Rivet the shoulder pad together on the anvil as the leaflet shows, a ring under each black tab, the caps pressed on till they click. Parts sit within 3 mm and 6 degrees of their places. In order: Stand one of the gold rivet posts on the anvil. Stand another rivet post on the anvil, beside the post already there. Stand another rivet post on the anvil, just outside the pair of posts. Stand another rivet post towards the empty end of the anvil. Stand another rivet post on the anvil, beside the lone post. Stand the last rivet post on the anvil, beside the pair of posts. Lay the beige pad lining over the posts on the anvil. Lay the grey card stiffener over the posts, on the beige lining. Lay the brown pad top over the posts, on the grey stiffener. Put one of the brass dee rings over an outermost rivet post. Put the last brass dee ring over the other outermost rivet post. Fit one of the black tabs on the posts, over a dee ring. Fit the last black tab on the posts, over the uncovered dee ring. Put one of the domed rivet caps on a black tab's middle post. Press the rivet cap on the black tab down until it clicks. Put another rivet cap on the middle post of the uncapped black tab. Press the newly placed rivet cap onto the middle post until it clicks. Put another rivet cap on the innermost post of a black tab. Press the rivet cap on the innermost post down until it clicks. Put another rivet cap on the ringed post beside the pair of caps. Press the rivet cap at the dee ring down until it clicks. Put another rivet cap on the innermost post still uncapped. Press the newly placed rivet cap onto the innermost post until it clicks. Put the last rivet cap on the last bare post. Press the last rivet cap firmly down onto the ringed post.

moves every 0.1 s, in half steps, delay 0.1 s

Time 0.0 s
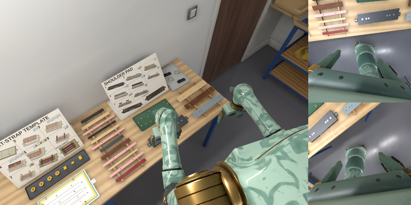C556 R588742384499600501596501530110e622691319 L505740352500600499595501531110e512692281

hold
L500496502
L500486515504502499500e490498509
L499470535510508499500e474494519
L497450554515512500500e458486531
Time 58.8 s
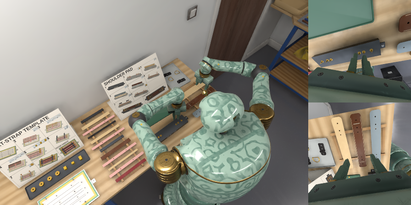C556 R567787467500600499566499425062e638726444 L523802417502599484599500513014e471739380

R452582555502510501500 L404488448
R464574544502508501500 L405488450
R475566531502508501500 L411488450e434492434
R486552518 L423490456e446494439
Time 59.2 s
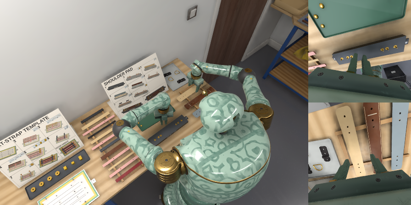C556 R558804478500600499561499421062e623735446 L503799407502599484599500513014e452736367

R495538505 L433492463e455494445
R500520502 L445492471
R500506500 L459494477498500500500
R500500500500502500500 L476496487
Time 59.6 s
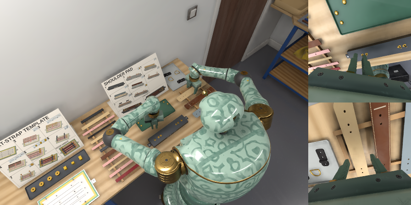C556 R557811480500600500560500420062e619739445 L489797399502599484599500513014e441734354

hold
R500500500500500500500
hold
R502498500
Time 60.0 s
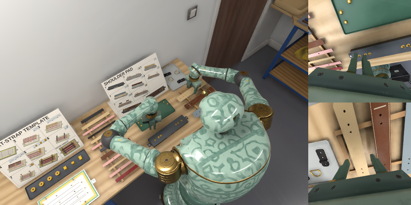C556 R557811480500600500560500420062e619739445 L488797399502599483599500513014e441734353

R505496505500498500500
R509496512
R510498514500498500500
R509498512
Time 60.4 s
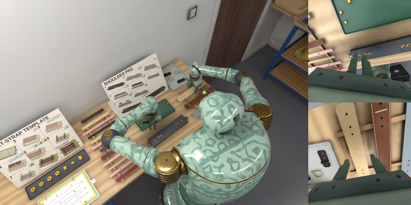C556 R558811482500600500561500421062e619739445 L488797399502599483599500513014e441734353

R506498507502498500500
hold
hold
R502518501
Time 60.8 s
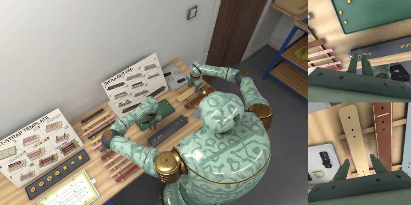C556 R559810483500600500561500421062e619739445 L488797399502599483599500513014e441734353

R503534503
R502532501500498500500
R500514500
R500504498500500500500
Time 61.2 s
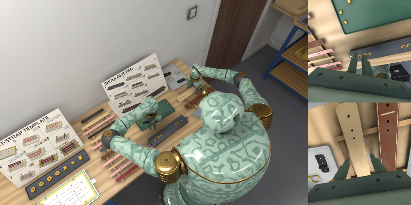C556 R559816483500600500562500422062e618741445 L488797399502599483599500513014e441734353

hold
hold
R502500500500500500460
R502500500500500500460
R500498500500500500460
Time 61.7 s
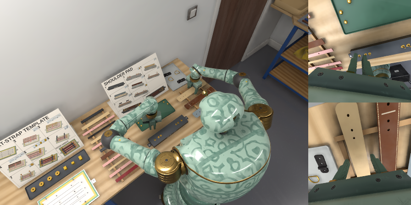C556 R559816483500600500562500421050e618741444 L488797399502599483599500513014e441734353

R500498498500500500490
R500498498500500500490
R502500500500500500490
hold
hold
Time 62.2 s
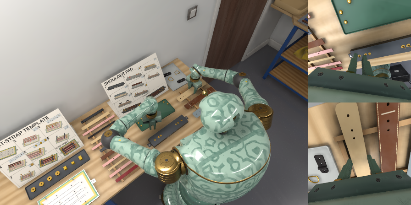C556 R559816483500600500562500421045e617741444 L488797399502599483599500513014e441734353

hold
hold
R500488498 L483500490
R500474498 L464500478
R500462498 L440500468
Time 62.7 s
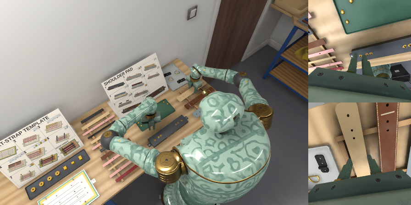C556 R559815483500600500562500421045e618741445 L486797398502599483599500513014e440734352

R497454495 L426500461
R484454471 L421498458
R471458443 L424498459
R461474417 L436500467
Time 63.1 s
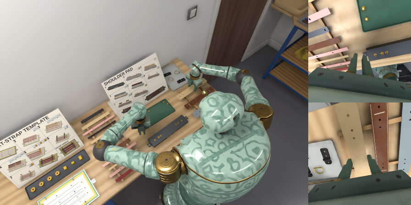C556 R556805477500600501562501421045e621736446 L468797388502599483599500513014e433732335

R452488399e491512498 L452500473
R447498390 L474500486
R445500388
R445500388 L500498500
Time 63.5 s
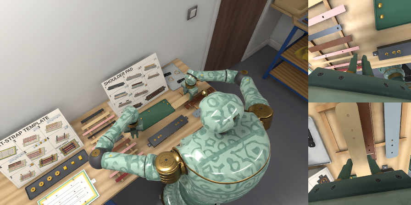C556 R545804455500600501562500421045e617739445 L461797385502599483599500513014e431731329

R447500390
R447500390
R445500390
R445500390e432524482
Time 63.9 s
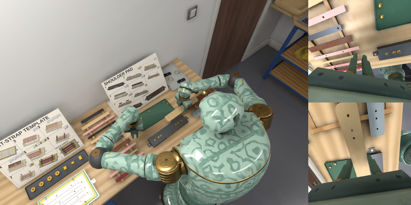C556 R535804434500600501562500421045e609741445 L461797385502599483599500513014e431731329

R447498390e427516481
R449498395e423504480
R453500403e424502478
R458504416e433498478
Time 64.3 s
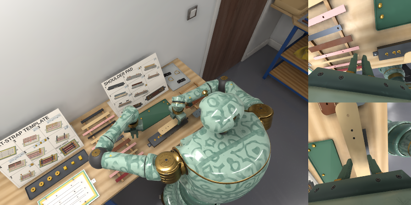C556 R524804411500600501562500421045e593744441 L461797385502599483599500513014e431731329

R468508432498500500500e445498479
R481516457
R490522478
R498516490
